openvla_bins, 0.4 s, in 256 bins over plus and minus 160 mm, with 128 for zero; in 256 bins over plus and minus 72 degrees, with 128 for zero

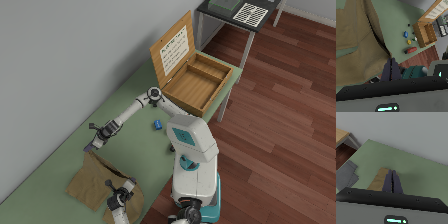R -470 216 1474, -68 52 52, 12 -62 77, 3. L -189 369 1365, 14 -10 98, 60 -78 -17, 3. Base. Camera 1621, 0 -58 -81

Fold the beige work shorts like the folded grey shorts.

154 121 189 124 145 125 0 155 121 188 118 130 126 0 128 128 128
